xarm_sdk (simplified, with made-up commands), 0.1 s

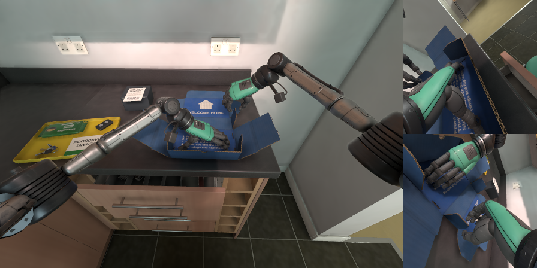R 657 -112 78, 35 1 -94, -10 99 -3, 27, tips 15 25 125, 21 66 126, 4 69 126, -13 68 122, -28 71 109. L 499 12 -4, 5 0 -100, -3 100 0, 96, tips 15 37 105, 21 -130 107, 3 -135 106, -12 -131 105, -30 -123 86. Base. Head 2 40. Camera 111 4 455, 72 3 -69, 4 -100 0
right.set_servo_cartesian([656.9, -111.9, 78.1, -178.2, 20.7, -173.8])
right.set_gripper_position(239)
right.move_thumb(15.4, 25.3, 124.7)
right.move_index(21.3, 65.9, 125.9)
right.move_middle(4.5, 68.5, 125.5)
right.move_ring(-12.8, 67.7, 122.0)
right.move_little(-27.8, 71.1, 109.2)
left.set_servo_cartesian([498.9, 11.5, -4.2, -179.7, 3.1, -178.2])
left.set_gripper_position(850)
left.move_thumb(14.9, 37.0, 105.2)
left.move_index(20.6, -130.0, 106.8)
left.move_middle(3.0, -134.8, 106.0)
left.move_ring(-12.3, -130.7, 104.5)
left.move_little(-29.9, -122.9, 86.0)
base.move(0.0, 0.0, 0.0)
head.move(2.1, 40.2)

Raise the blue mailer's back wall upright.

right.set_servo_cartesian([659.0, -111.8, 63.8, -178.3, 20.6, -173.9])
right.set_gripper_position(150)
right.move_thumb(15.4, 30.3, 124.7)
right.move_index(21.3, 58.9, 125.9)
right.move_middle(4.5, 63.5, 125.5)
right.move_ring(-12.8, 61.7, 122.0)
right.move_little(-27.8, 66.1, 109.2)
left.set_servo_cartesian([498.8, 12.9, -16.2, -182.6, 2.3, -178.2])
left.move_thumb(14.9, 36.2, 105.9)
left.move_index(20.8, -129.0, 107.8)
left.move_middle(4.2, -127.2, 111.1)
left.move_ring(-12.2, -130.5, 104.9)
left.move_little(-30.5, -124.8, 82.9)
base.move(0.2, 0.0, 0.0)
head.move(2.0, 40.1)
